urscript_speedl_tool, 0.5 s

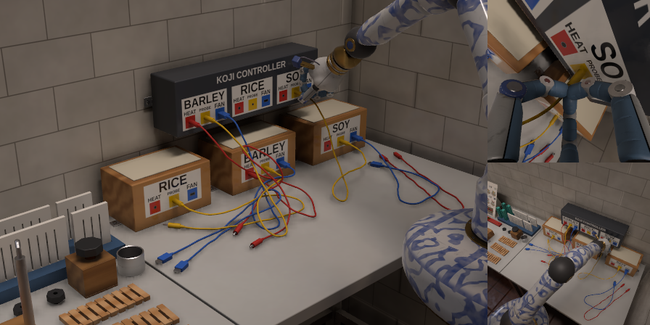R 148 545 1762, -46 67 59, 49 -36 79, 0, tips 0 -9 133, 5 3 131, -8 6 133. Base. Camera 1548, -1 38 92, 100 1 0

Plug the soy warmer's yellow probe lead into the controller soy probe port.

speedl(in_tool([0.000, 0.000, -0.001, 0.00, 0.00, 0.00]), a=5)
rq_move(232)
set_thumb([0.000, -0.027, 0.011])
set_index([0.029, 0.016, 0.016])
set_middle([-0.030, 0.017, 0.016])
set_base([0.000, 0.000, 0.000])
